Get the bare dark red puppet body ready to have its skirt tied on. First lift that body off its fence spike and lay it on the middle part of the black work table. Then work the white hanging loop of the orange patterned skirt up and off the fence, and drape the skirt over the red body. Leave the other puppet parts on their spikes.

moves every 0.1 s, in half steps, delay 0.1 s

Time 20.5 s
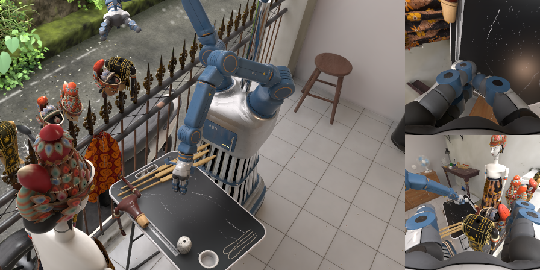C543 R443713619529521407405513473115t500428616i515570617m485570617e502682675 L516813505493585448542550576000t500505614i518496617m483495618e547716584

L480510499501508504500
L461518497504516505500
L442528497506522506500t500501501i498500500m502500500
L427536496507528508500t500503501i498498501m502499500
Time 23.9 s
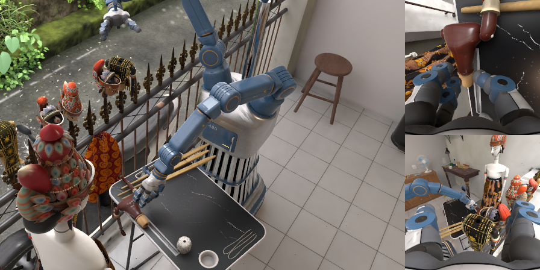C543 R443713619529521407405513473115t500428616i515570617m485570617e502682675 L483832502464588468566548558026t500512616i515459623m485468626e552740561

L497512497499500503500i500488498m500492500
L497512497i500488498m500492500
L497512497i500489497m500492500
L497512497i500489497m500492500
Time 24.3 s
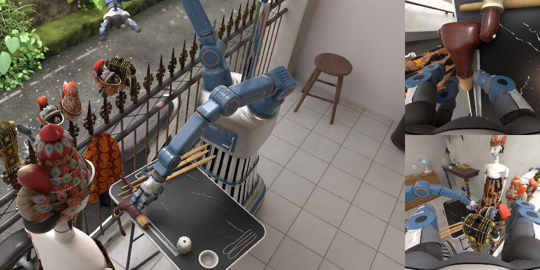C543 R443713619529521407405513473115t500428616i515570617m485570617e502682675 L482834501463587468565549558035t500512616i515446622m485463626e552744561

L497512497i500490496m500492499
L499508498i500492497m500492499
L499502498m500492499
Lm500492499
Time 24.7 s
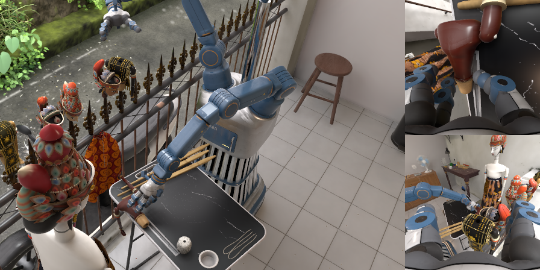C543 R443713619529521407405513473115t500428616i515570617m485570617e502682675 L482837501463587468565549558043t500512616i515436618m485457626e552747560

Lm500492499
Lm500492499
L498502501m500492499
L498504501m500492498
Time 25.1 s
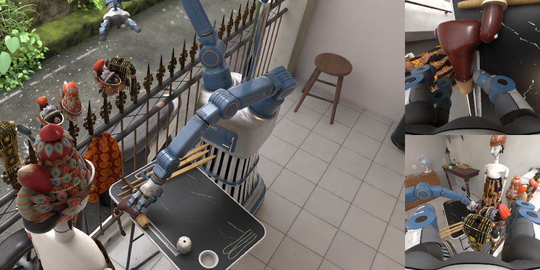C543 R443713619529521407405513473115t500428616i515570617m485570617e502682675 L482837501463587468565549558048t500512616i515434618m485450625e552748560

L497506499m500493498
L497506497m500492498
hold
Lm500492498
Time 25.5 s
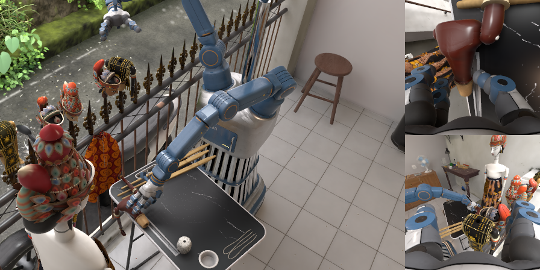C543 R443713619529521407405513473115t500428616i515570617m485570617e502682675 L481838500463587468565549558050t500512616i515434618m485445624e552750560

L500500500m500493498
Lm500493497
Lm500493497
L497504499m500493497
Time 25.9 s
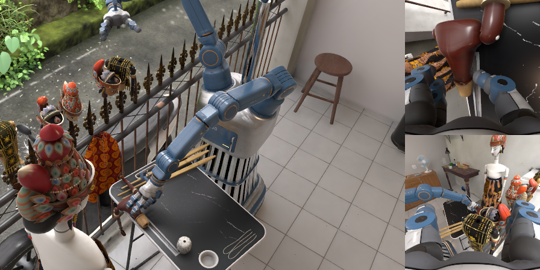C543 R443713619529521407405513473115t500428616i515570617m485570617e502682675 L481839500463587468565549558054t500512616i515434618m485438622e552751560

L495510498m500493497
L495514493m500493497
L495516491m500493497
L493518492m500493497
